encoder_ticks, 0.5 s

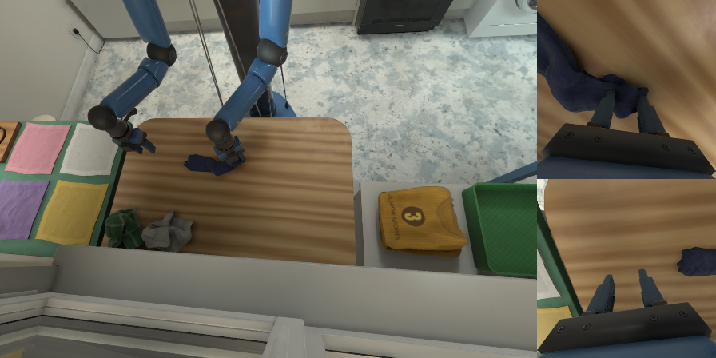R joints 18 5 101 0 -106 -23, 447 -334 230, 0 0 -100, -9 100 0, 43. L joints -29 11 80 0 -91 59, 449 11 157, 0 0 -100, -50 87 0, 41. Torso joints 717. Base. Camera 812 276 1028, -31 -14 -94, -8 99 -12
2249,2108,3193,2045,844,1788,43,1717,2171,2963,2046,1009,2720,41,717,0,0,2048

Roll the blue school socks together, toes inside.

2249,2108,3192,2045,844,1788,43,1721,2167,3026,2047,948,2715,44,717,0,0,2048
